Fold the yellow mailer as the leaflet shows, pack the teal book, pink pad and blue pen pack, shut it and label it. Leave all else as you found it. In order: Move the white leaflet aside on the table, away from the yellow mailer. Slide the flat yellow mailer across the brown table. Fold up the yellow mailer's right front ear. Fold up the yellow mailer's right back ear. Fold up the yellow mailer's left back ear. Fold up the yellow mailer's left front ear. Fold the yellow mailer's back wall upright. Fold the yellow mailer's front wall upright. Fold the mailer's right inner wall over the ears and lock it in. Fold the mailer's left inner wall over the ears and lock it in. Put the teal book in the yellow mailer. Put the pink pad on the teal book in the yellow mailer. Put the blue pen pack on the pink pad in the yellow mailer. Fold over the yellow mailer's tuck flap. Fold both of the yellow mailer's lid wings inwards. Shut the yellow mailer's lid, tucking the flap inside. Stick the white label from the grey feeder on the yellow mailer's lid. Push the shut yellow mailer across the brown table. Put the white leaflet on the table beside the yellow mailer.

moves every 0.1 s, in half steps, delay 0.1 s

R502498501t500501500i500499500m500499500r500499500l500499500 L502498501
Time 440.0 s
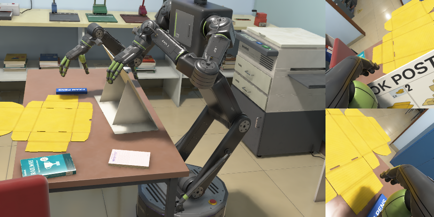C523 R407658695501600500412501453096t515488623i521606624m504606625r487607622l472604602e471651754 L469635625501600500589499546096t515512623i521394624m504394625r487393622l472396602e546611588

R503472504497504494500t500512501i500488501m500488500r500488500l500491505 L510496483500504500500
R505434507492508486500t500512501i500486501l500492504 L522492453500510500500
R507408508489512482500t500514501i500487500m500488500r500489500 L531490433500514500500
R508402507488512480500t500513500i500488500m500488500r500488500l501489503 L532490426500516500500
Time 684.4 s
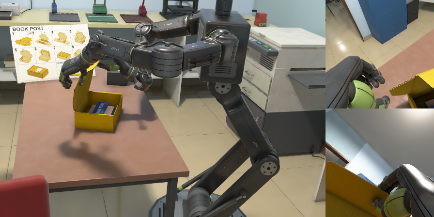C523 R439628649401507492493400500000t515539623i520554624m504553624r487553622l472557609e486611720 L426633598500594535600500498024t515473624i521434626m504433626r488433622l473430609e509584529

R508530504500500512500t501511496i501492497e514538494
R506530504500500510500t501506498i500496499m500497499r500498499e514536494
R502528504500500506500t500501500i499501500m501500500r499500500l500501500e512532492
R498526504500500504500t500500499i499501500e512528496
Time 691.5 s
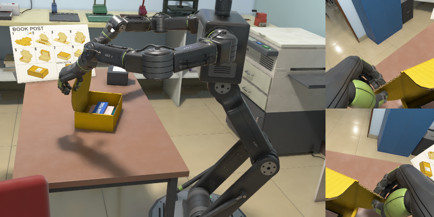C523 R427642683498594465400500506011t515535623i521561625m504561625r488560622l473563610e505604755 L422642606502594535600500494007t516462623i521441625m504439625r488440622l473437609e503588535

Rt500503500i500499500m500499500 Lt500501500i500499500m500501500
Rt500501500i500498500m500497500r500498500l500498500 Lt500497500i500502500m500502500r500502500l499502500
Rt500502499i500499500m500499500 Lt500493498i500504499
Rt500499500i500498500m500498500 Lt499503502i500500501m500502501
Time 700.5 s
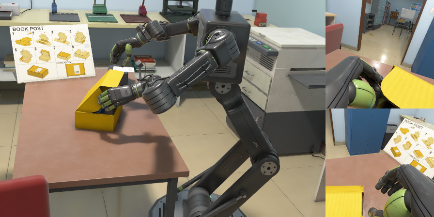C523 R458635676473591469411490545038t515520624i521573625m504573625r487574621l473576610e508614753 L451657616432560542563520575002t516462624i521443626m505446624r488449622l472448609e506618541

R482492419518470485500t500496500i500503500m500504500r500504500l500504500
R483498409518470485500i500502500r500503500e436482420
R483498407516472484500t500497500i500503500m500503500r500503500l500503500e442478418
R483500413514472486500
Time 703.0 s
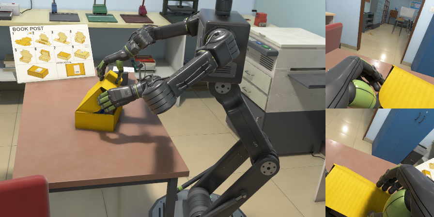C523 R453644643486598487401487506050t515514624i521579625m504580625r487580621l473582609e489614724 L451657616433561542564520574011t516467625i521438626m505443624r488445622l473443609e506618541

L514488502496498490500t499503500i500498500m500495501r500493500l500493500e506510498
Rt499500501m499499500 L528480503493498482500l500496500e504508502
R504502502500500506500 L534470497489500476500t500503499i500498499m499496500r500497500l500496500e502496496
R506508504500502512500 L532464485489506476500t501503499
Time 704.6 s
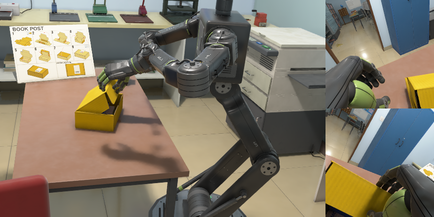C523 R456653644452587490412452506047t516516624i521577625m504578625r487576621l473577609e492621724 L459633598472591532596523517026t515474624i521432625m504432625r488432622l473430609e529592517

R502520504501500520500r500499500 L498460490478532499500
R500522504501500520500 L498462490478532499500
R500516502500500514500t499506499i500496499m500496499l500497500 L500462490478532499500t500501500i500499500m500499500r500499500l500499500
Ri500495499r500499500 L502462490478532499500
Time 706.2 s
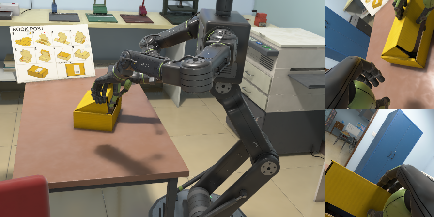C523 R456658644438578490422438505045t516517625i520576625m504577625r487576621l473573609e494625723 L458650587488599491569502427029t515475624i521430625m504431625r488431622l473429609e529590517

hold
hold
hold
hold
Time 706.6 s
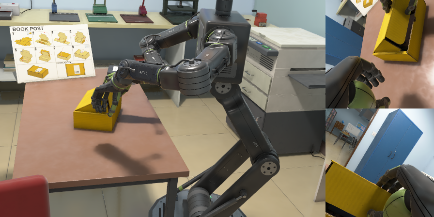C523 R456658644438578490422438505045t516517625i521577625m504577625r487576622l473573609e494625723 L458655586487598489565500424029t515475624i521430625m504431625r488431622l473429609e529591517

hold
L500496504
hold
L500496502
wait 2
R500506502500500506500
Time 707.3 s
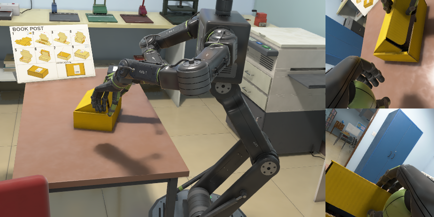C523 R456658644438578490422438505045t516517625i521577625m504577625r487576622l473573609e494625723 L458655587487599489565500424029t515475624i521430625m504431625r488431622l473429609e529591517

R500512502500500510500
R500514504502500510500
R500514504502500510500
R500514504500500508500
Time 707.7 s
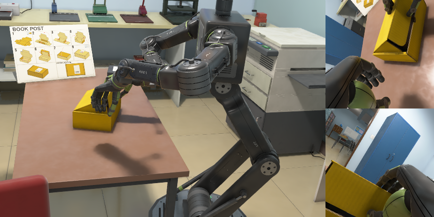C523 R456659644434574490425434505045t516517625i521577625m504577625r487576622l473573609e495627723 L458655586487599489565500424029t515475624i521430625m504431625r488431622l473429609e529591517

R502512502500500508500t499502500
R502510502
R504508502
R504506502
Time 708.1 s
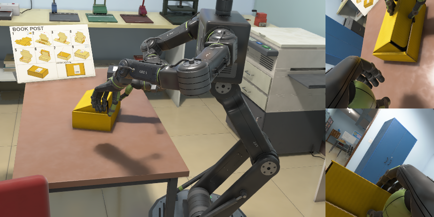C523 R456662644430571490429430505045t516516625i521577625m504577625r487576622l473573609e496629722 L458655586487598489565500424029t515475624i521430625m504431625r488431622l473429609e529591517

R504506504500500496500
R506504504498500488500i500499500e496492504
R506500506499502478500t499503499
R506498508499502470500t499506499i499497500
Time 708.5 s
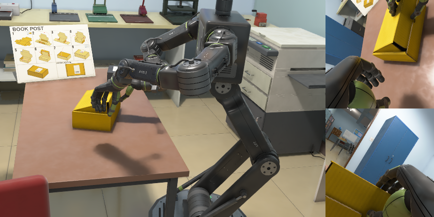C523 R457663644434575490425434505046t516516625i521577625m504578626r487577622l473573609e495628723 L458655586487599489565500424029t515475624i521430625m504431625r488431622l473429609e529591517

R508498510497500466500r500499500
R508496510497500464500t500498500i499500500r501500500l500506500
R508498506497500466500i500501500r500501500e494482512
R506500504497500468500m499497499
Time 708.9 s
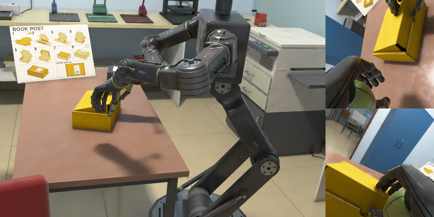C523 R459663645452587489412452506042t515521624i521576625m505579626r488577622l473574609e495626726 L458655587487599489565500424029t515475624i521430625m504431625r488431622l473429609e529591517

R504502502497500468500m499496499
R504502502499500470500m499495499
R504504502499500472500r500499500
R502506502499500476500m500495499
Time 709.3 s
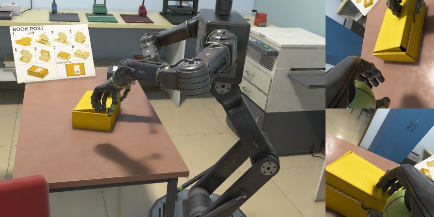C523 R460664646473596488404474506045t515517624i521577625m504578625r487577622l473579609e494623727 L458655587487599489565500424029t515475624i521430625m504431625r488431622l473429609e529591517

R502510502499500480500
R502514502498500484500
R504516502498502486500
R504516502498502488500m500497500
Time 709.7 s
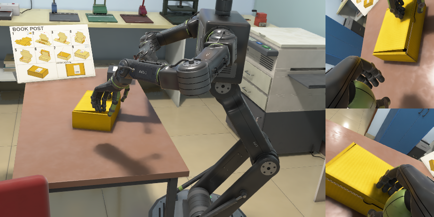C523 R461666646488599487401489506044t515517624i521577625m504576625r488577622l473579609e494622728 L458655587487599489565500424029t515475624i521430625m504431625r488431622l473429609e529591517

R502514502498500490500e498496500
R502510502m500499501
hold
Rm501501501
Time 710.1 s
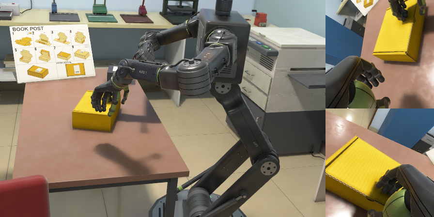C523 R461669646495599487400496507043t515517624i521577625m504573624r488577622l473579609e494622728 L458655587487599489565500424029t515475624i521430625m504431625r488431622l473429609e529591517

Rm501502501
R502498502m500502502
R502476500m500503502
R502452502i500499500
R502444516500498506500m500501500
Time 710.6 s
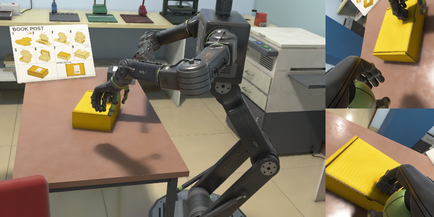C523 R461667646495599487400496507044t515517624i521577625m504575626r488577622l473579609e494622728 L458655587487599489565500424029t515475624i521430625m504431625r488431622l473429609e529591517

R503454536500496512500t500501500m500498499r500499500l500498500
R506474566499494520500t500505500i500498500m500497499
R505490588499492530500t500503500i500497500r500497500l500497500e549484596
R507500600501490534500t500503500e569484606 Le496492502
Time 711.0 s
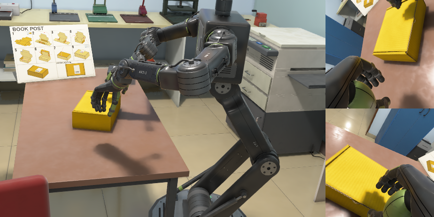C523 R461658653487598487401488504041t515519624i521575625m504575625r488576622l473577609e496618736 L458655586487599489565500424029t515475624i521430625m504431625r488431622l473429609e529591517

R507502602501490534500i500498500m500498500r500497500l500498500e583482605
R507502598501490534500t500503500i500498500m500499500e593480597
R507502598501490534500t500502500i500498500m500497500r500498500l500498500e603476589
R507502600501490534500t500503500i500498500m500499500e608468579
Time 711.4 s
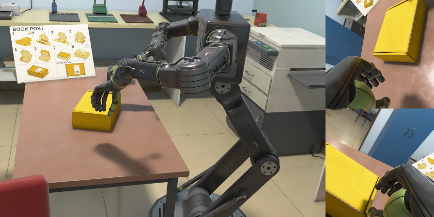C523 R461658674464592485407463497036t515522624i521572625m504572625r488573622l473575609e513614758 L458655587487598489565500424029t515475624i521430625m504431625r488431622l473429609e528590517

R507502600501490534500i500498500m500497500r500498500l500497500e606462567
R505502602501490534500t500503500i500498500m500499500r500498500e600460553
R505504600501490534500i500498500m500497500r500497500l499497500e589460541
R505504600501490534500t500503500i500498500m500499500e571460528
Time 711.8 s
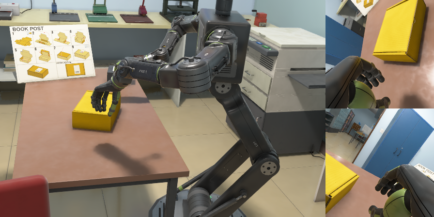C523 R461659696443581483419441490030t515525624i521570625m504570625r488570622l473572609e535606773 L458655587487598489565500424029t515475624i521430625m504431625r488431622l473429609e528590517

R505502598501490536500i500497500m500497500r500497500l500497500
R505502598499490536500t500503500m500499500l500498500
R505502590499490532500t499499500i501500500r500499500
R504500554499492520500t499499500i501500500m500499500
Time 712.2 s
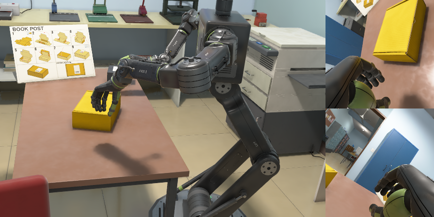C523 R461659717426564479438423485024t516528624i521567625m504567625r488567622l472569609e548599777 L458655587487598489565500424029t515475624i521430625m504431625r488431622l473429609e528590517

R503498518
hold
Ri499500500
hold
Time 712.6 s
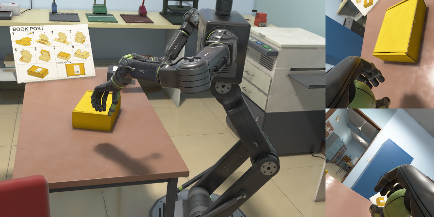C523 R462659725422557476445418483025t515527624i522567625m504567625r488567622l472569609e550598778 L458655587487598489565500424029t515475624i521430625m504431625r488431622l473429609e528590517

hold
R500498498
R500498496
hold
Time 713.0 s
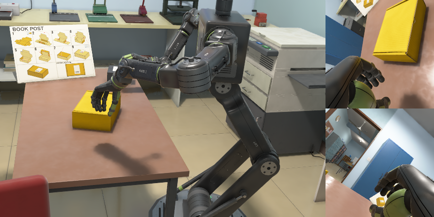C523 R461659724422557476445418483025t515527624i521567625m504566625r488567622l472569609e550598778 L458655587487598489565500424029t515475624i521430625m504431625r488431622l473429609e528590517

hold
hold
B500498495
B501494482
B501488464
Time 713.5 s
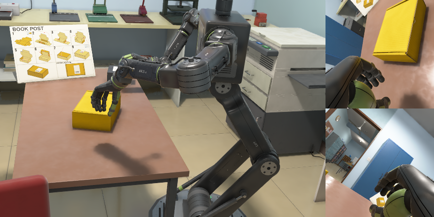C523 R462659724422557476445418483025t515527624i521567625m504566625r488567622l472569609e550598778 L458655587487598489565500424029t515475624i521430625m504431625r488431622l473429609e528590518

B501483449
L502496508498500500500 B501480441
L502496506 B502480439
B502482446
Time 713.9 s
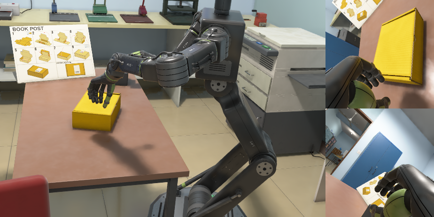C523 R475659749419557489443418492025t515527624i521567625m504566625r488567622l472569609e574598788 L450655614485598491552500415029t515475624i521430625m504431625r488431622l473429609e505590536

B501487459
B500493477
hold
hold
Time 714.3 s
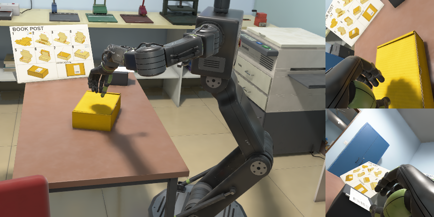C523 R486660763418557497443418499025t515527624i521567625m504566625r488567622l472569609e585598791 L447654632484598492543500410029t515475624i521430625m504431625r488431622l473429609e496590545

hold
hold
hold
R502498501
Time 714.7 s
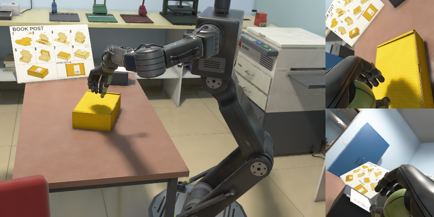C523 R486659762418557497443418498025t515527624i521567625m504566625r488567622l472569609e585598791 L446655630484598493543500410029t515475624i521430625m504431625r488431622l473429609e496590545

hold
hold
hold
R494518499
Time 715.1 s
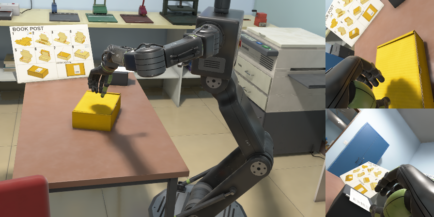C523 R486659762418557497443418498025t515527624i521567625m504566625r488567622l472569609e585598791 L447655631484598492543500410029t515475624i521430625m504431625r488431622l473429609e496590545

R484540500t500501500
R475544500i500499500
R471536501r500499500l500499500
R469526499t501505499i500497500m500498500
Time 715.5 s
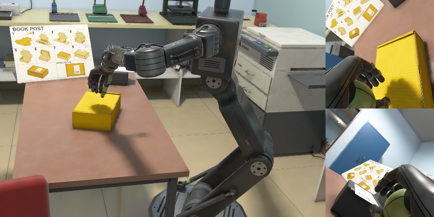C523 R483666762418557497443418498024t515527624i521567625m504566625r488567622l472569609e581604790 L447655631484598492543500410029t515475624i521430625m504431625r488431622l473429609e496590545

R468516497t501500500i501500500m499500500r500498500l500498500
R471504499t500506498i500497499m500498499
R473498498t499500501i500499500m500498500r500498500l500498500
R475498498t500504500i500497500
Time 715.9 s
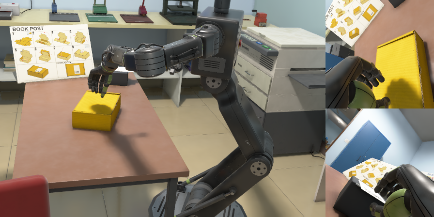C523 R476670762418557497443418498020t516530624i521565625m504565625r488565622l472567609e575609789 L447655631484598492543500410029t515475624i521430625m504431625r488431622l473429609e496590545

R477498497t501510497i500494498m500497499
R487498499t500499500i500500501m500499500
Ri500502501
Rm500501501
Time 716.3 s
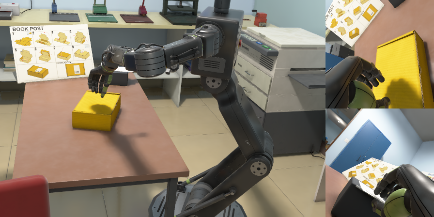C523 R471670762418557497443418498009t516537622i521560624m504562624r488564622l472566609e573611789 L446655631484598492543500410029t515475624i521430625m504431625r488431622l473429609e496590545

R502496500t500501501i500494500m500496500r500495500l500495500
Ri500494500
Rt500504500i500494500m500495500r500495500l500495500
Rt500505500i500494500m500495500r500495500l500495500
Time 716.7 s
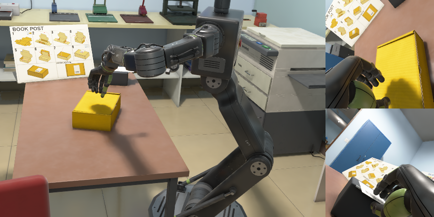C523 R471670762418557497443418498011t515533624i521558626m504560625r488560622l472562609e573611789 L447655631484598492543500410029t515475624i521430625m504431625r488431622l473429609e496590545

Ri500494500m500495500r500495500l500495500
Rt500504500i500495499m500495500r500495500l500495500
Rt500505500i500498499m500495500r500495500l500495500
Rt500502499i500496499m500500499r500494500l500495500
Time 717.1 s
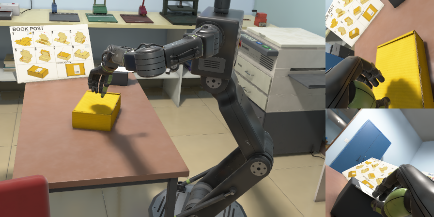C523 R471670762418557497443418498003t515536625i521554626m504554625r488554622l472556609e573610789 L447655631484598492543500410029t515475624i521430625m504431625r488431622l473429609e496590545

Rt501510497i499493498m500498499r500494500l500494500
Rt502518493i499488496m500496497r500498499
Rt503524490i499487494m500495497r501496498
hold
